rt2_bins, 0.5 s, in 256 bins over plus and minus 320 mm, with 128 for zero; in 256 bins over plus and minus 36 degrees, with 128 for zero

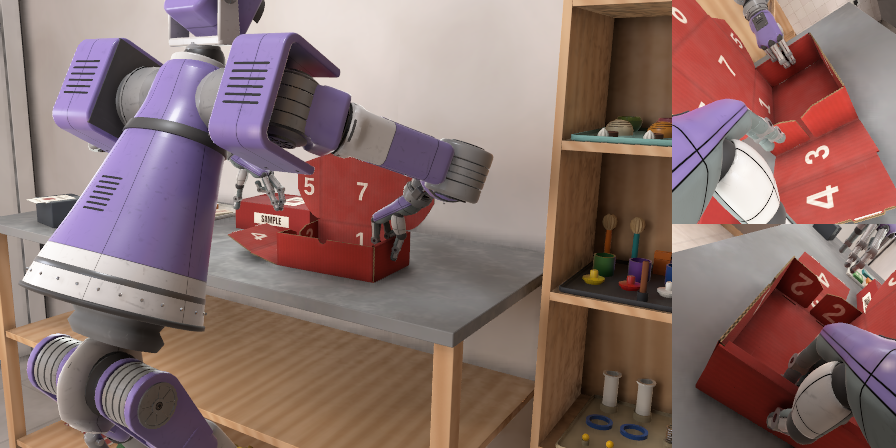R 526 -98 46, 2 0 -100, -4 100 0, 4, tips 15 35 124, 22 53 123, 5 54 121, -11 43 54. L 519 278 114, 2 -6 -100, -24 97 -6, 96, tips 15 12 123, 24 -106 124, 6 -106 125, -10 -40 66. Base. Camera -741 -844 433, 80 56 -21, 58 -82 1

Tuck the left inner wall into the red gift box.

0 128 128 128 128 128 128 255 128 128 128 128 128 128 128 128 128 128 128 128 128 129 115 58 111 121 0 128 128 128 128 128 128 128 128 128 128 128 128 128 128 128
